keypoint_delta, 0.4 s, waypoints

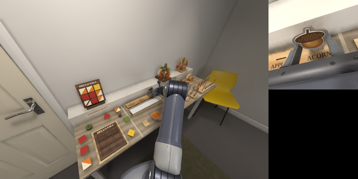R 176 583 760, -44 57 69, 84 0 54, 59. Base. Camera 664, 0 59 81, 100 0 0

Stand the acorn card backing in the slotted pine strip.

R499505502509500505492500494 B500500500
